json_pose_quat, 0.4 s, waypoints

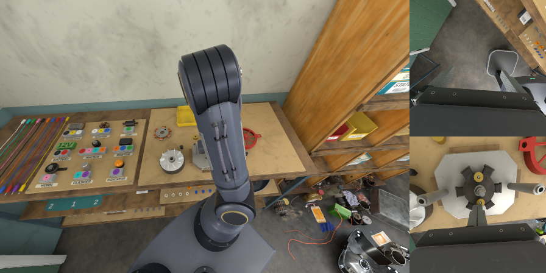R 291 -337 91, 4 -13 -99, -60 -79 8, 0. L 326 443 325, 0 0 -100, 0 -100 0, 110. Base. Head -43 52. Camera 27 -47 739, 45 -42 -79, -68 -73 0
{"right": {"position": [0.291, -0.337, 0.091], "rotation": [0.055, 0.946, -0.317, 0.037], "gripper": 0.000}, "left": {"position": [0.326, 0.443, 0.325], "rotation": [0.002, 1.000, 0.000, -0.001], "gripper": 0.110}, "base": [0.000, 0.000, 0.000], "head": [-0.745, 0.909]}

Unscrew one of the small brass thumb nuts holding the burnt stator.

{"right": {"position": [0.293, -0.360, 0.088], "rotation": [-0.062, 0.945, -0.320, 0.017], "gripper": 0.005}, "left": {"position": [0.324, 0.441, 0.327], "rotation": [0.001, 1.000, 0.000, 0.000]}, "base": [0.000, 0.000, -0.001]}
